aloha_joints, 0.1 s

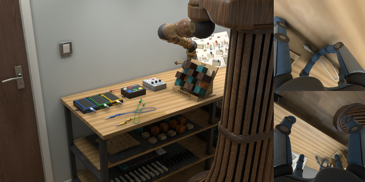R joints 100 83 -89 134 86 -96 -57, 411 -497 283, 0 0 -100, 0 100 0, 195, tips 0 -110 179, 109 0 179, 0 109 179, -109 0 179. L joints 3 76 -111 63 86 -65 -105, 717 -97 2, 0 0 -100, 98 19 0, 3, tips 0 10 162, 136 0 166, -1 -12 162, -134 0 166. Torso joints 405. Base. Camera -1331 1165 938, 85 -34 -39, -38 -93 -1
[0.048, 1.329, -1.935, 1.104, 1.503, -1.138, -1.835, 0.01, 0.000, 0.010, 0.162, 0.136, 0.000, 0.166, -0.001, -0.012, 0.162, -0.134, 0.000, 0.166, 1.751, 1.444, -1.545, 2.338, 1.495, -1.677, -0.989, 1.00, 0.000, -0.110, 0.179, 0.109, 0.000, 0.179, 0.000, 0.109, 0.179, -0.109, 0.000, 0.179, 0.405, 0.000, 0.000, 0.000]

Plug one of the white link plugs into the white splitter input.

[0.048, 1.323, -1.936, 1.100, 1.502, -1.132, -1.838, 0.00, 0.000, 0.002, 0.156, 0.130, 0.000, 0.171, 0.000, 0.000, 0.153, -0.128, 0.000, 0.170, 1.750, 1.444, -1.545, 2.337, 1.495, -1.677, -0.989, 1.00, 0.000, -0.110, 0.179, 0.109, 0.000, 0.179, 0.000, 0.109, 0.179, -0.109, 0.000, 0.179, 0.405, 0.000, 0.000, 0.000]
